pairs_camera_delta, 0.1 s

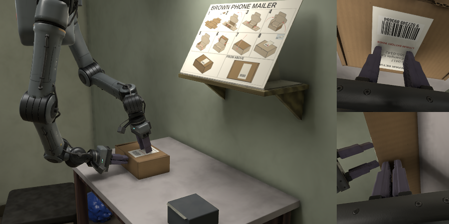R -184 199 1442, 83 12 55, -22 97 12, 8. L -97 154 1484, 23 90 38, -52 -22 82, 40. Base. Camera 616, 0 -97 -25

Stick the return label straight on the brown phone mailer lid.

R: position x=+3 y=+0 z=+1 rotation rx=+0.0 ry=+0.1 rz=+0.1 grip=+1 | L: position x=-24 y=+7 z=-12 rotation rx=-0.3 ry=-0.1 rz=+0.6
